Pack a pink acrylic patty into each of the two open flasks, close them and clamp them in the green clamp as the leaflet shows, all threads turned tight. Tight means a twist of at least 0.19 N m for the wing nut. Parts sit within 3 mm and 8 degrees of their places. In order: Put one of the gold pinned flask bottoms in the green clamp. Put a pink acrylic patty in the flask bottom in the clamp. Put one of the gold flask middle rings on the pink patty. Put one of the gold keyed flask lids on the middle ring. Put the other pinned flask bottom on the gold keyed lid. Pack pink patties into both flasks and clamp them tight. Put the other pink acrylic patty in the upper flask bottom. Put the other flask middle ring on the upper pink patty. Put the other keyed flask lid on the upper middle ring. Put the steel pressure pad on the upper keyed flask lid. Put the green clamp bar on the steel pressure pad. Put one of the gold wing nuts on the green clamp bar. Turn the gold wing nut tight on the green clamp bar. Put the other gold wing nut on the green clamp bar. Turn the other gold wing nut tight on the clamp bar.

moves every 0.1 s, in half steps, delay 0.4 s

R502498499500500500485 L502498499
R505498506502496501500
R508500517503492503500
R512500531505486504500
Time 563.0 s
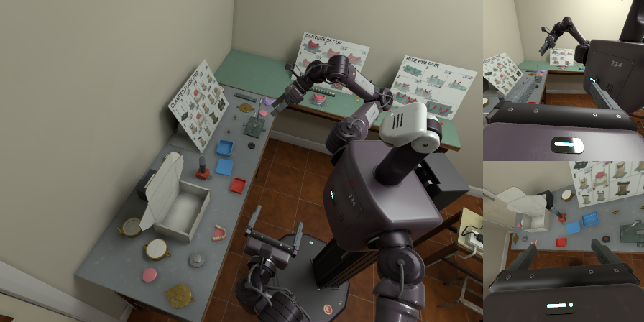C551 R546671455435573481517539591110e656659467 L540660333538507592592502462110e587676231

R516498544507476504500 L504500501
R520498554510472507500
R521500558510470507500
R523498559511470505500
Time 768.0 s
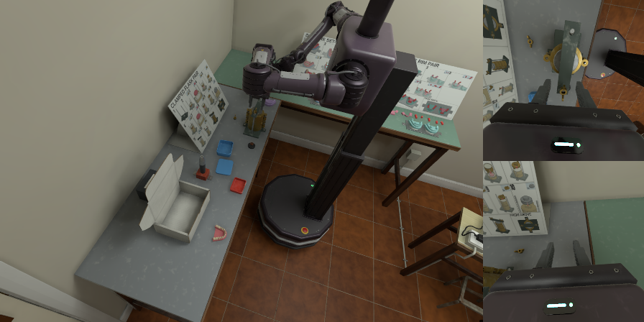C551 R535720574426564519525500597038e636634608 L537714509501600500596500473050e524626439

L503500497
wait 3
L478500519e503474526
L454500537e505454547
L438496520e508452531
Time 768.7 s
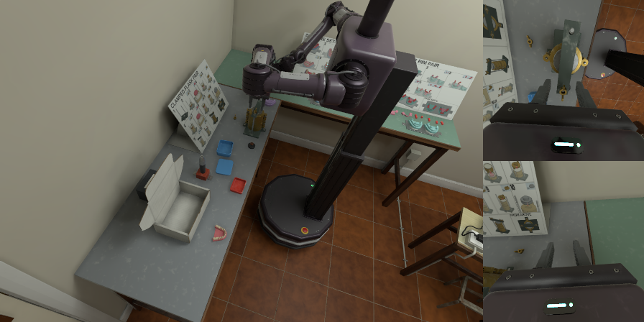C551 R535720574426564519525500597038e636634608 L537714509501600500596500473050e524626439

L440496491e503456505
L471496477e499474489
L509496477
L532500489500488500500
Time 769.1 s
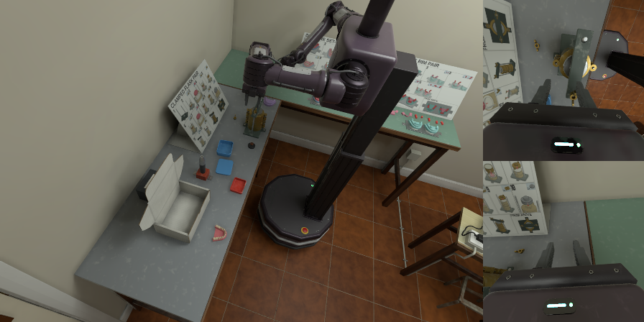C551 R535719574426564519525501597038e636633608 L530714514501600500596499473050e525621444

L537500500499478502500
L537500488499474502500
L534500468500474500500
L521500448501472498500
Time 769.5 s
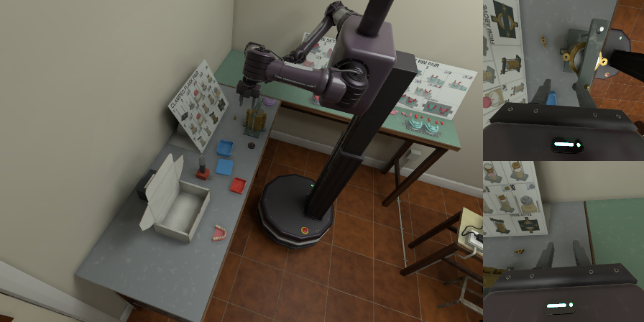C551 R535719574426564519525500597038e636633608 L526714510501600500597499474050e525614442

L505500439501472498500
L487500442500474500500
L472500459500474500500
L467500486500472500500
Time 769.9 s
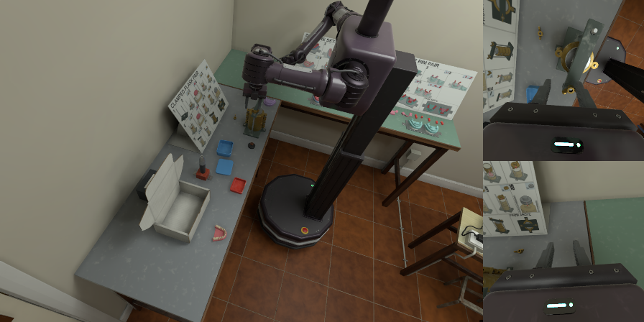C551 R535720575426564519525501597038e636633608 L533714505500600500600500497050e524617437

L464500510500472500500
L473500530500474500500e502494536
L488498540500474500500e503484547
L508496538499472502500e504492545
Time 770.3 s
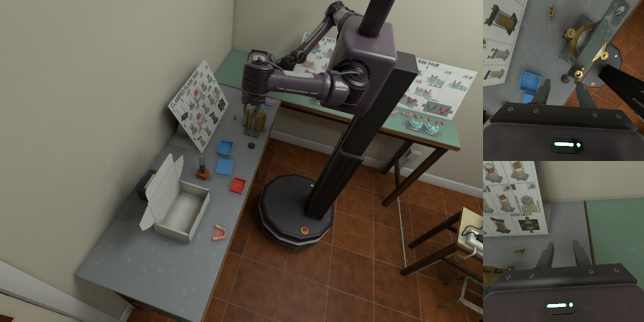C551 R535719574426564519525500597038e636633608 L529714497500600501599500515050e523617429

L525498528501472502500
L540498505502474501500
L548498485502474499500
L545500465502472499500
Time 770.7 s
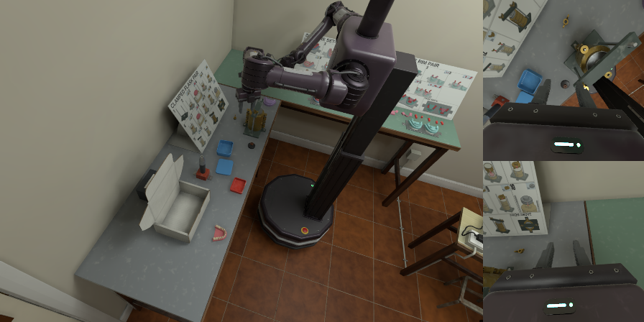C551 R535720574426564519525500597038e636634608 L524715503500600500594500535050e524616434

L535500450500474500500
L518500445498474499500
L495500453501474498500
L475500470501474498500
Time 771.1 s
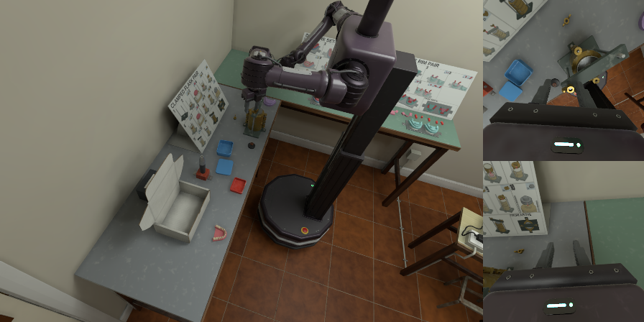C551 R535720574426564519525501597038e636633608 L532715504500600501584500554049e524617436

L464500488498472499500
L461500512499472502500
L469500529499474502500
L488498536500474500500e499490539
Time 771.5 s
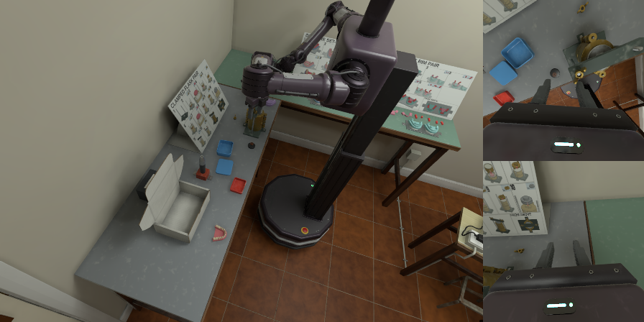C551 R535719574426564519525500597038e636633608 L533715493500600501570499572050e523619425

L509498534500472500500e501486540
L531498521501472502500e501494525
L549498510502474501500
L558498494502474501500e499502498
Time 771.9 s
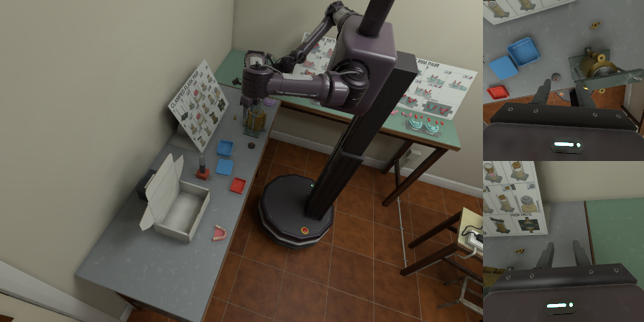C551 R535720574426564519525500597038e635633608 L527715497500600500556500583049e523620428

L555498474500474500500e500486494
L540498462501474498500e500488479
L517500457501474498500
L493502460501474498500
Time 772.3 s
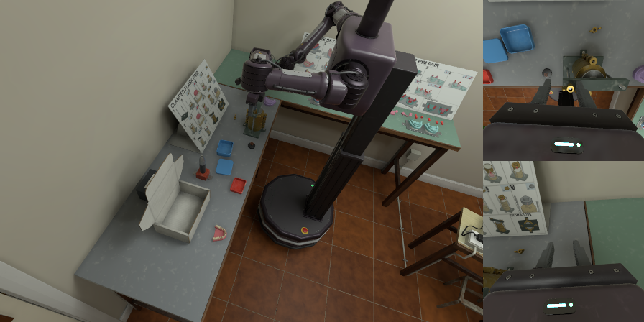C551 R535720574426564519525500597038e636633608 L533715501500600500537500593050e523619433

L471502469498474499500
L460500486498472499500
L460500507500472500500
L471500523499472502500
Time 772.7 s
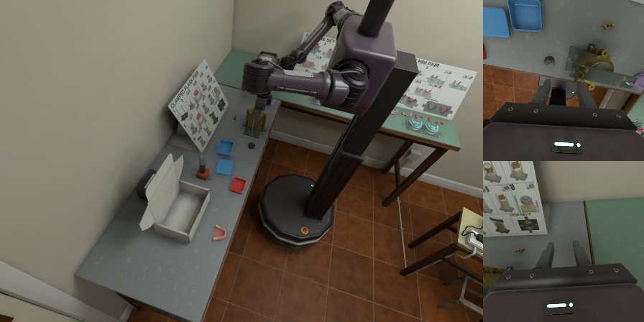C551 R535720574426564519525501597038e636633608 L539715493500600501515499599050e523617426

L493500533500474500500
L517498536500474500500
Re498504499 L536498533501474502500e502494542
L552498521502474501500e503484534
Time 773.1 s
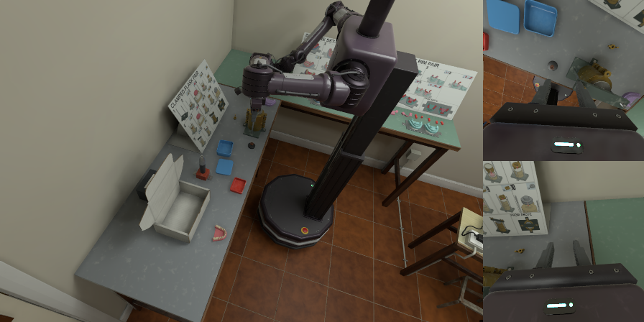C551 R535720574426564519525500597038e635633608 L531715494500600500493500600049e523618427

L561498505502474499500e503494520
L552498486500474500500e500506500
L534500470500474500500
L509500461501474498500
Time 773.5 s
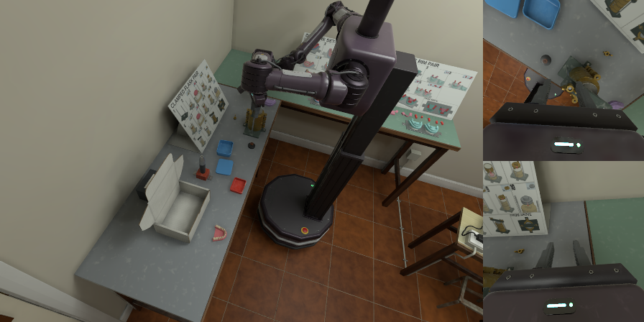C551 R535720574426564519525500597038e636633608 L536715500499600499476500597049e523619433

L487500459500472500500
L470500468500472500500
L461500483498474499500
L463500506500474500500
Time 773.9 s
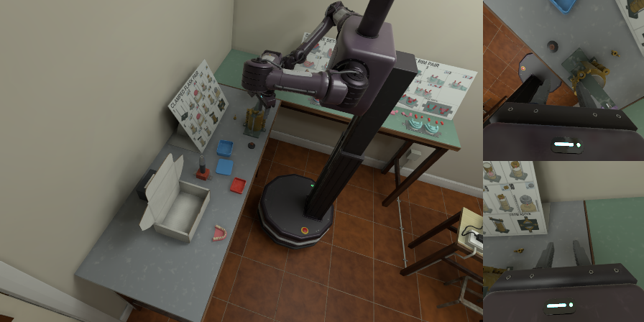C551 R535720574426564519525501597038e636634608 L544715497500600500454500589050e523619431

L474500526499474502500
L484498533499484502500
L491498533500492500500e502484538
L490500526500490500500e502474536
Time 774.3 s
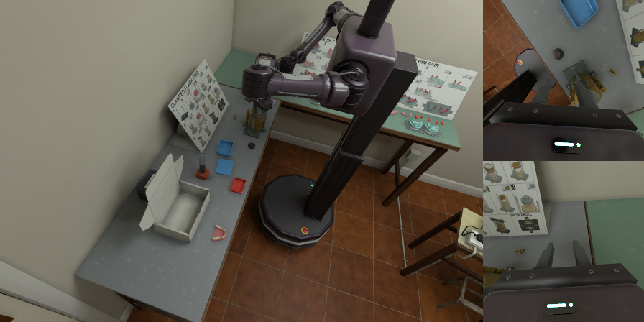C551 R535719574426564519525500597038e636634608 L538715493500600500439500579049e523620426

L491502518501484502500
L504504514502480501500
L515504513500480500500
L513502506
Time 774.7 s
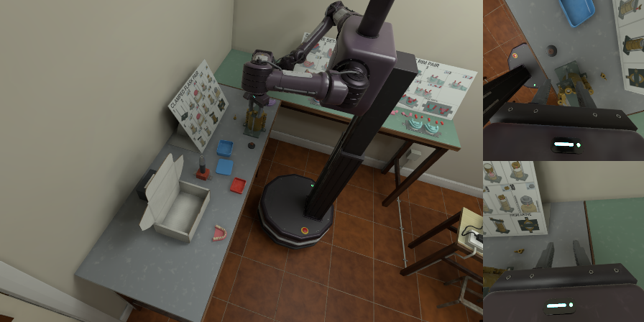C551 R535720574426564519525501597038e636633608 L535716500500600500430501571050e523619432

hold
hold
hold
hold
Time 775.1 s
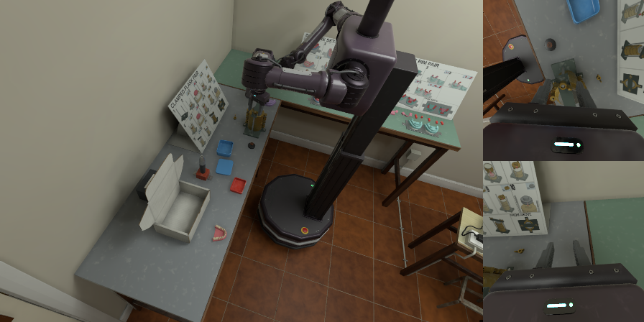C551 R535720574426564519525500597038e636633608 L536717504500600499421500561050e524619437

hold
hold
L501498496
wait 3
L502498499502486501500
L504498501502476501460
L504498499500484500460
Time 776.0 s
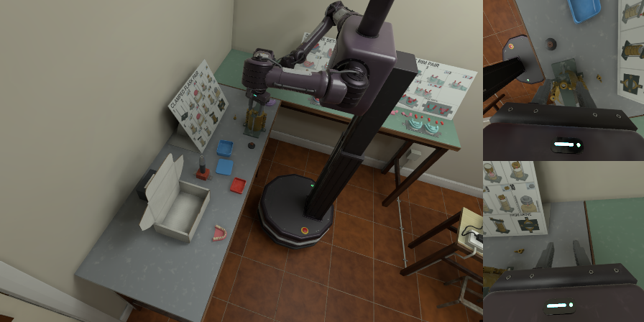C551 R535720574426564519525501597038e636633608 L536717503500600499421500561050e524619437

L502498499500496500460
hold
L501498498500500500460
L503498497500500500490
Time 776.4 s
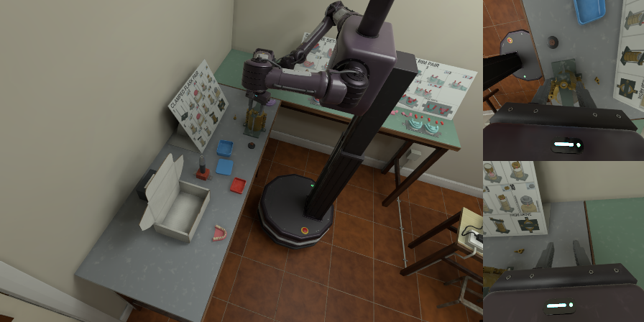C551 R535720574426564519525500597038e636633608 L536717504500600500415500552050e524620436

L503498497500506500490
L503498497500536500490
L503498497500570500500
L503498497500584500500e502474509
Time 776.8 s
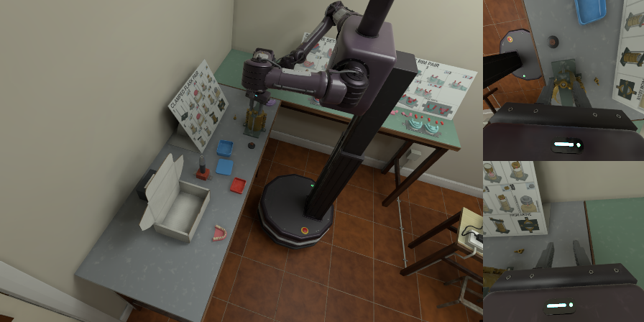C551 R535720574426564519525501597038e636633608 L536716504500600500415500552037e524620437

L501498496500586500500
L501498496500586500500
L501498496500584500500
L501498496500570500500
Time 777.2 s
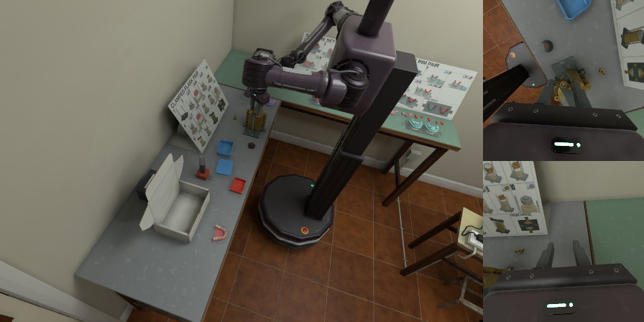C551 R535720574426564519525500597038e636633608 L536716504500600500445500583037e524616438

L501498498500554500500e504482514
L502498499500548500500
L502498499500544500500
L502498499500528500500
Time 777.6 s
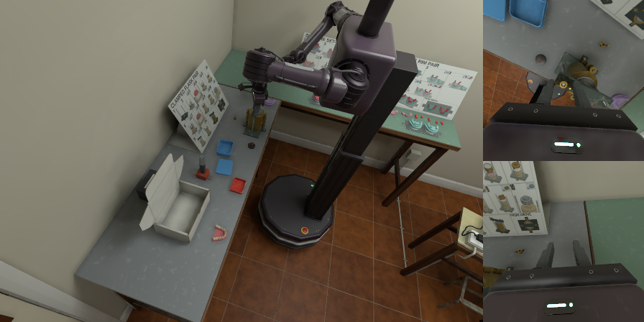C551 R535720574426564519525501597038e636633608 L536716504500600500497500600037e524613439

L501498498
hold
hold
hold
